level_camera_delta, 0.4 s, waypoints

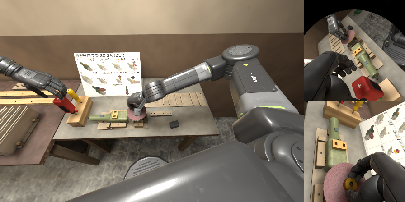R -84 510 311, 1 100 -1, -87 1 49, 21, tips 14 28 124, 24 64 125, 6 63 125, -10 42 56, -22 42 51. L -452 385 306, 0 100 0, -100 0 5, 62, tips 15 -8 124, 21 -85 125, 4 -86 125, -12 -86 122, -28 -88 109. Base. Head -17 53. Camera 637, 0 81 59, 100 0 0

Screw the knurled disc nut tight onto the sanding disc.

R499500500501602500485t503517495i499492498m499491496r500502499l501499501 L500500500500500500499t500500500i500499500m500500500r500500500l500501500 B500500500
